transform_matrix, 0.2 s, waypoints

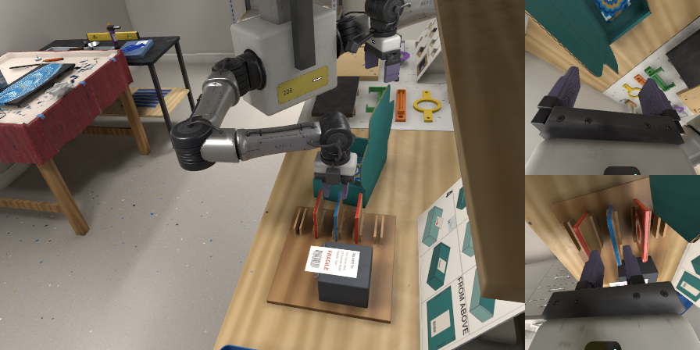R 514 -221 998, -2 1 -100, 76 65 0, 33. L 358 77 1170, 0 0 -100, -96 26 0, 94. Base. Camera 1140 -735 1688, -71 36 -61, 53 84 -12
right matrix: -0.646 0.763 -0.016 0.514 0.763 0.646 0.014 -0.221 0.022 -0.003 -1.000 0.998; gripper: 0.033
left matrix: -0.263 -0.965 0.000 0.358 -0.965 0.263 0.005 0.077 -0.005 0.001 -1.000 1.170; gripper: 0.094
base: 0.000 0.000 0.000

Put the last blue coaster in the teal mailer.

right matrix: -0.669 0.743 -0.002 0.519 0.743 0.669 0.001 -0.220 0.002 -0.001 -1.000 0.995
left matrix: -0.263 -0.965 0.000 0.357 -0.965 0.263 0.004 0.076 -0.003 0.001 -1.000 1.170
base: 0.000 0.000 -0.001
